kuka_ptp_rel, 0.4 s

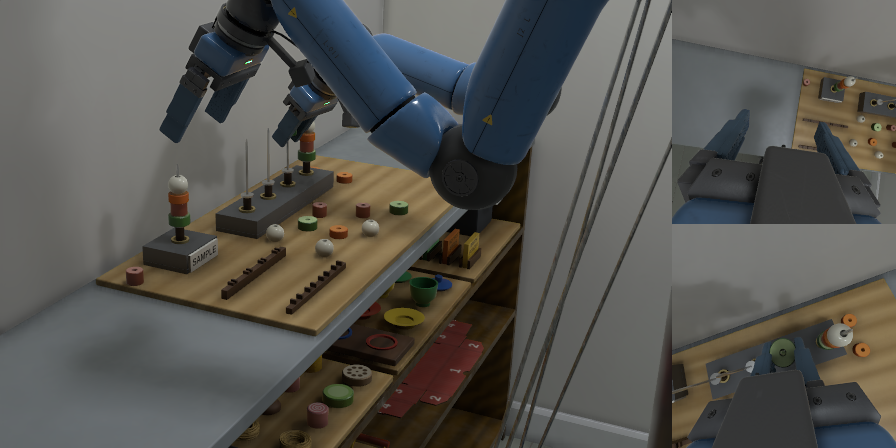R joints 21 7 95 -1 -65 1, 574 -408 139, 55 -22 -81, -37 -93 0, 30. L joints -12 13 122 0 -105 0, 548 118 308, 49 -10 -87, -21 -98 0, 94. Torso joints 803. Base. Camera 108 1289 651, 20 -91 -36, -97 -22 2

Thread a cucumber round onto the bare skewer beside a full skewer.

R: PTP_REL {A1 0.01, A2 -0.04, A3 -6.38, A4 -0.03, A5 6.41, A6 0.06}
R: GRIP(27.7)
